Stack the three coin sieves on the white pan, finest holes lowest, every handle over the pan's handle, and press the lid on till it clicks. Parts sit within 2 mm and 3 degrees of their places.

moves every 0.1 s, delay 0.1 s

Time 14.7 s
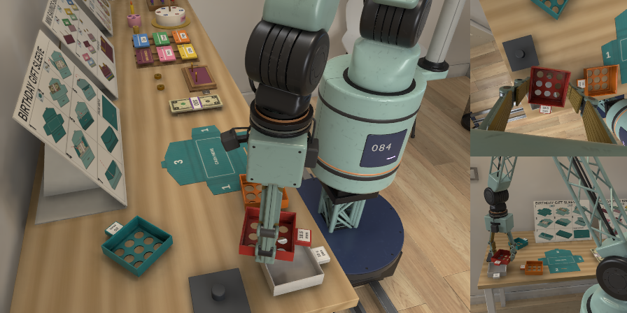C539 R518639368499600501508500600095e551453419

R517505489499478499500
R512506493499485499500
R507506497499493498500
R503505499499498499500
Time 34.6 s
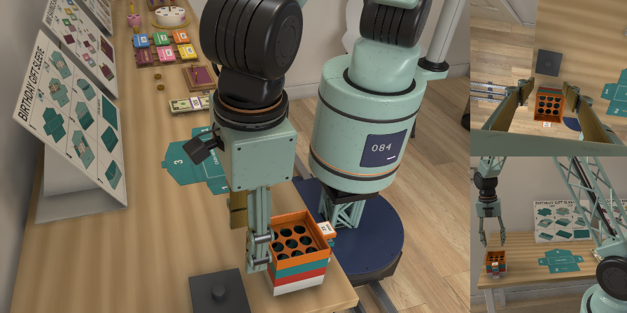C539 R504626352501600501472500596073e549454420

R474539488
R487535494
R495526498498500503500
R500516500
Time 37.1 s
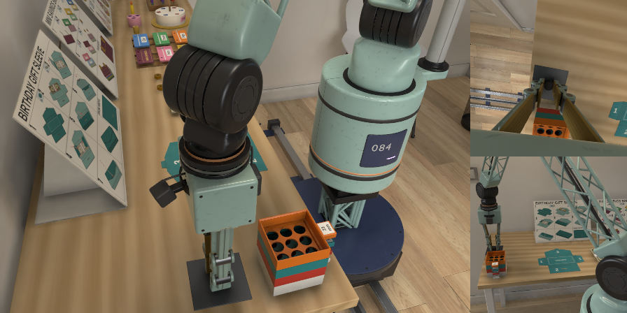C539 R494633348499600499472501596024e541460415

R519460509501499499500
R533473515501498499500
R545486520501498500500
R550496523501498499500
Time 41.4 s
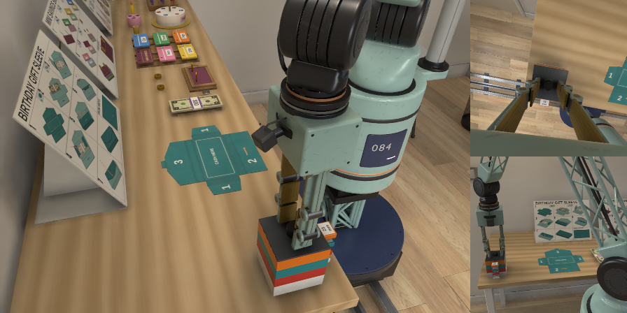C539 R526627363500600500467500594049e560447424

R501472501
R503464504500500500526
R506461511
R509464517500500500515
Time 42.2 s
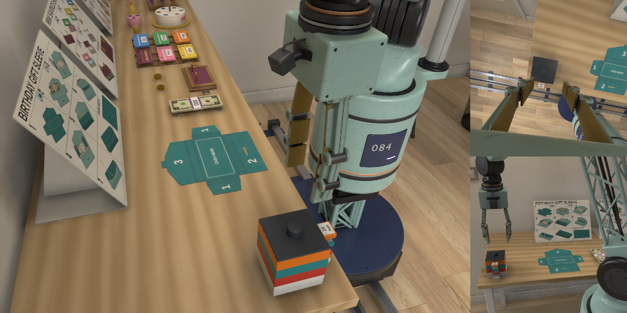C539 R531602372499600499467501594080e572434447

R502495505
hold
hold
hold
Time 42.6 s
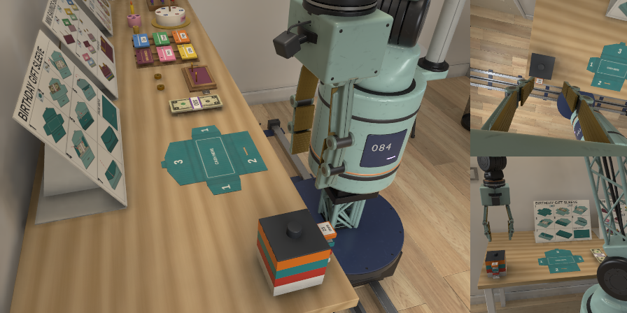C539 R532600374500600499467501594080e573433449

hold
hold
hold
hold
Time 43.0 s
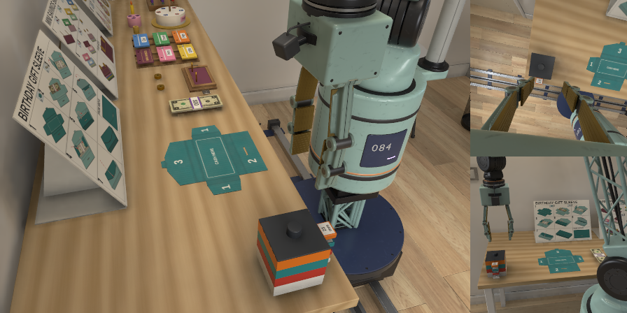C539 R532600374500600500467500594080e573433448

hold
hold
hold
hold
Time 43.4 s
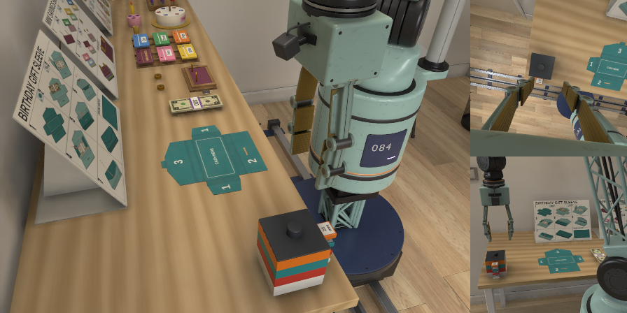C539 R532600374500600500467500594080e573433448

done
